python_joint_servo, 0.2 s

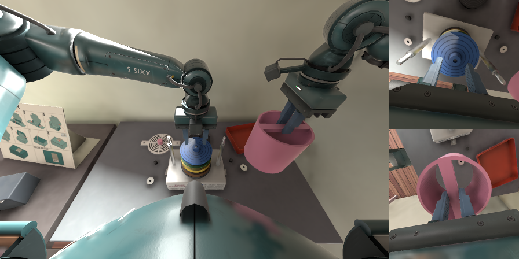R joints 113 61 -91 122 -70 100 -27, 356 -238 319, 0 -1 -100, 100 -1 0, 20. L joints 110 14 -106 104 -73 76 85, 381 -3 227, 0 0 -100, 0 -100 0, 46. Torso joints 428. Base. Head 0 46. Camera 110 -1 557, 70 0 -72, 0 -100 0
right.servo_j([1.972, 1.064, -1.589, 2.134, -1.227, 1.750, -0.465])
right.gripper.move(0.020)
left.servo_j([1.926, 0.247, -1.843, 1.824, -1.274, 1.321, 1.490])
left.gripper.move(0.046)
torso.move(0.428)
base.move(0.000, 0.000, 0.000)
head.move(0.000, 0.801)

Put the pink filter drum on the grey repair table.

right.servo_j([1.889, 1.187, -1.625, 2.187, -1.334, 1.707, -0.550])
right.gripper.move(0.001)
left.servo_j([1.923, 0.243, -1.842, 1.827, -1.275, 1.317, 1.496])
